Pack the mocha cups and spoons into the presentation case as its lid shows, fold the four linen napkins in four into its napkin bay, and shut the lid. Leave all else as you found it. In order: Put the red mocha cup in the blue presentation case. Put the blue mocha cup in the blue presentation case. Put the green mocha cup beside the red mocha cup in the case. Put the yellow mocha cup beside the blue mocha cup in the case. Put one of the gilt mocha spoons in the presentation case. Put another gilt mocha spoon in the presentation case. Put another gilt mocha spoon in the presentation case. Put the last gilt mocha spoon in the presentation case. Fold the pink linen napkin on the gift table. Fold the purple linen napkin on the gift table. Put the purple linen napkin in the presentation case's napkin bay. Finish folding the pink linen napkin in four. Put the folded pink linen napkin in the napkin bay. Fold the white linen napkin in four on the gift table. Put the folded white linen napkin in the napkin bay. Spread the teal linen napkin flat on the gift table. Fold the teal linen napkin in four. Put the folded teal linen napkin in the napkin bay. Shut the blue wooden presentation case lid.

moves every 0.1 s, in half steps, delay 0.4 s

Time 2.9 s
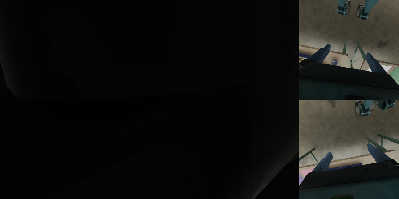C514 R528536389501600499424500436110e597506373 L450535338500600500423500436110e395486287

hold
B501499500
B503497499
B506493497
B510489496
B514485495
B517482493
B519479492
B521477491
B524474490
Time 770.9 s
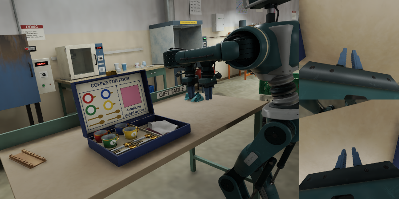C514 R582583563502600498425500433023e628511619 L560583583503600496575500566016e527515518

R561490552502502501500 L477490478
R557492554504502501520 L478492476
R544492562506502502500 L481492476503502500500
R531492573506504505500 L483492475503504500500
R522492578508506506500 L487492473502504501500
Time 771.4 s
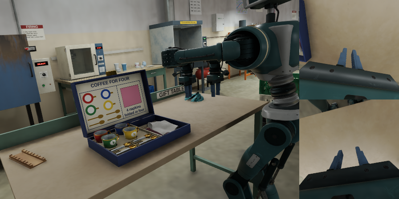C514 R596581574500600499425499434040e641508629 L555581579503600496575500566016e525514512

R517492582510504507500 L490494473499504502500
R513494584511504506500e558484513 L490494473500504500500
R510494584509504504500 L490494473502506501500
R502494581510504507500 L492496477502506501500
R495498581510504507510 L494498481502504501500
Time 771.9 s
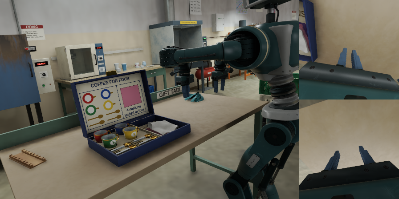C514 R605578592496600504423500437060e660505638 L550578572502600498577500564016e522513504

R482500579510502507500 L497498488500504500500
R469502576510500507500 L499498492500506500500
R463504574510500507500 L504500495500506500500
R460504575510500507500 L504500495502506501500
R458504574510500507500 L504500495502506501500
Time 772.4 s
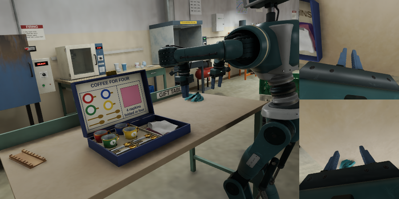C514 R606577614490599513421500439067e675503640 L548577566501600499580499560016e521512497

R458504574510500507500 L504500495500506500500
R459504572510500507500 L502500497500506500500
R464504565510500507500 L504500498502506501500
R473502550508500506500 L502500497
R483500533 L501500498499502502500
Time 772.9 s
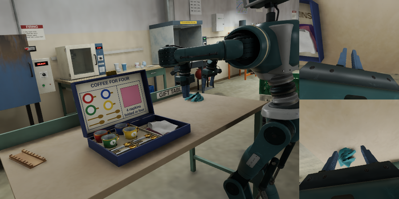C514 R595579634484596521421500439070e675504640 L549577564501600500583499556016e521512495

R491500516503500502500
hold
hold
L501500498
hold
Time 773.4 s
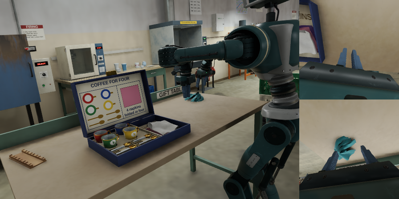C514 R588579647480594527421500439070e671506640 L550577564500600500585500553016e521512495

hold
R502500501
hold
hold
hold
R499502502497506500472e498494499
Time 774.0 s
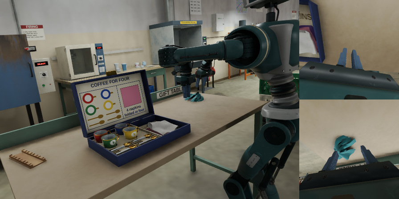C514 R588580648479594528421500439070e671506640 L550577564500600500585500553016e521512495

R496504502496512502500 L502500501
R492504504495520504500
R491506506492526504500
R490510507489532504500
R487510508488534506500
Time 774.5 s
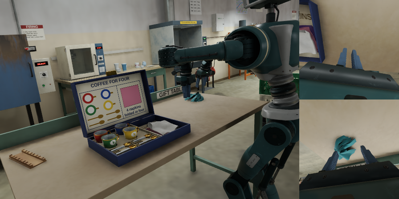C514 R588580648480594527419499441064e671506640 L550577564500600500585500553016e521512495

R486508505489534504500
R488510506489534504500
R488508506491534506500
R488510506491534506500
R488510506489534504500
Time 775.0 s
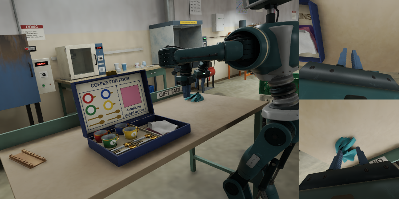C514 R585582649483596524407492465042e667508639 L550577564500600500585500553016e521512495

R487510508488534506500
R487508508490534507500
R486508505491534506500
R486508505489532504500
R488508506489530504500
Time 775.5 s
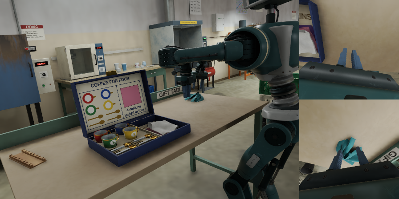C514 R582584651486597520401486497042e662511638 L550577564500600500585500553016e521512495

R492506504492524504500
R496504502496516502500
R498502503
hold
hold
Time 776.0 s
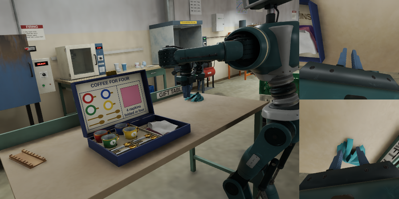C514 R578587653487598515405483527042e659514637 L550577564500600500585500553016e521512495

hold
R499504502498504499497
R496512502496512499497
R495522504492522497500
R491530506489528494500
R490536507486534492500
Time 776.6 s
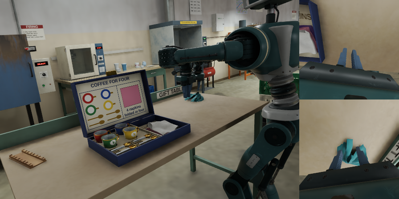C514 R578587653487598514407483532041e658514637 L550577564500600500585500553016e521512495

R488538509486536492500
R490538507486536492500
R490538507488534493500
R492536504491524496500
R496532502495512496500
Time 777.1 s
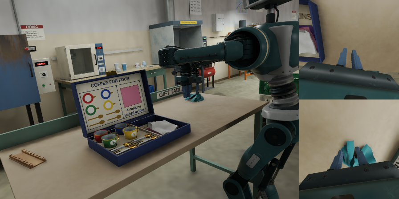C514 R576594655495600507417491555039e651519634 L550577564500600500585500553016e521512495

R499530502
R499530502
R500530503
R500528500
R500520500
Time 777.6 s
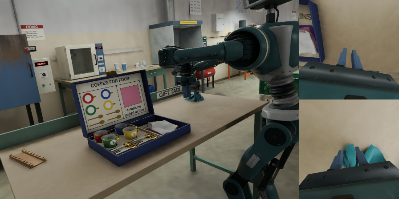C514 R574603656501600499430501572039e639526626 L550577564500600500585500553016e521512495

R500512500
hold
R500502500
hold
hold
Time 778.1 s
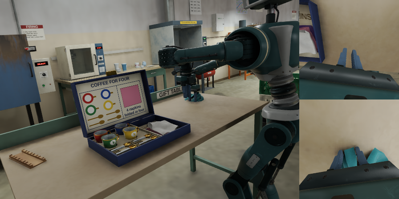C514 R574610656500600500430500572039e637530623 L550577564500600500585500553016e521512495

R500500500500500500483
hold
hold
hold
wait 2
R500500500500500500490
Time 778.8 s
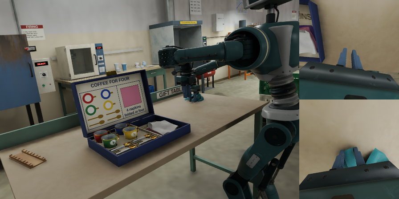C514 R574611656500600500430500571025e636531623 L550577564500600500585500553016e521512495

R500500500500500500490
R500500500500500500492
R500500500500500500494
hold
R500500500500500500495
hold
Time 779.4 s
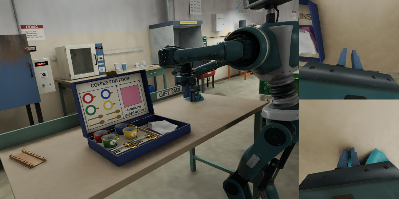C514 R574611656500600500430500571007e636531623 L550577564500600500585500553016e521512495

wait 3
R500496500
R501494498
R500488497
R501486496
R499482494
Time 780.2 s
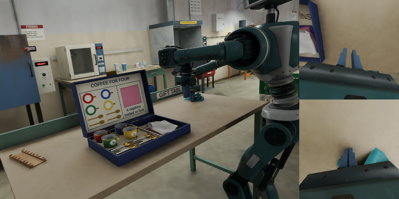C514 R574611656500600500430500571002e636531623 L550577564500600500585500553016e521512495

R501484496
R500486497
R500492497
hold
hold
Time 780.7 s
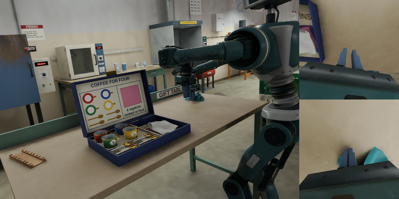C514 R574608655500600500430500571002e638529625 L550577564500600500585500553016e521512495

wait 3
R501490496 L497498498500502500500
R503476492 L495496494
R506456489 L492492491501504498500
R505440484 L488488489501508498500
R505430479 L485486487500508500500
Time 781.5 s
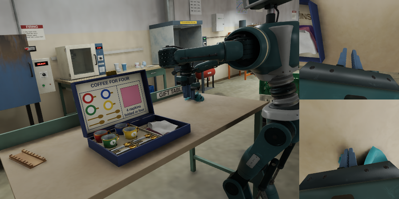C514 R574606655500600500430500571002e639528626 L550577564500600500585500553016e521512495

R507426478 L486486485500508500500
R507428478 L486486485500508500500
R506428475e520454513 L485486487500508500500e497484483
R505432469 L487486488499508502500e499486484
R505434464 L487486490497506500500
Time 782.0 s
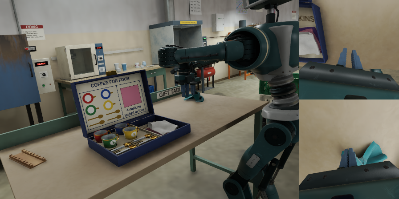C514 R575593651500600500430500571002e645520631 L547575561500600500587500548016e520511491

R504438458 L487488490498504499500
R503438455 L488488493498504499500
R504438454 L489486492498506499500
R504438454 L489486492498506499500
R503438455 L489486492
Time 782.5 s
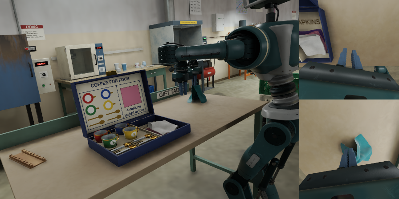C514 R577575644500600500430500572002e650509634 L544571558500600499591500542016e520509487

R502438454 L490488493500504500500
R503438452 L490488493500506500500
R504442451 L490486493497506500500
R505446446 L489486494497506500500
R507452443498500499500 L492490497498504499500
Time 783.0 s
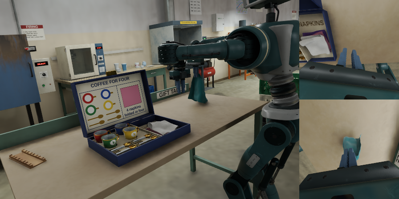C514 R578558632500600500430500572002e653501635 L541568556501600498592500539016e520508484

R508458439497500498500 L494492498497504498500
R509462434495500496500 L494492498496504499500
R508464432495500496500 L496492499496506499500
R508464432495500496500 L497492498
R508464432e487470483 L497492498498504499500
